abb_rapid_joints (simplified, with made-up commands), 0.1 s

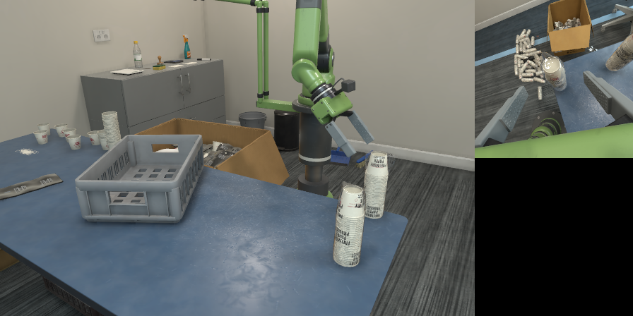R joints -13 31 139 86 47 3, 279 222 178, 8 68 -73, 99 -11 0, 104. Camera 1134 443 491, -76 -52 -38, -55 83 -3
MoveAbsJ [-13.4,30.6,138.9,86.1,47.3,2.8], v10, fine, tool0;
g_MoveTo 104.0;

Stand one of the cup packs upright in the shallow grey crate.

MoveAbsJ [-17.7,37.8,136.8,96.0,47.9,-5.1], v400, fine, tool0;
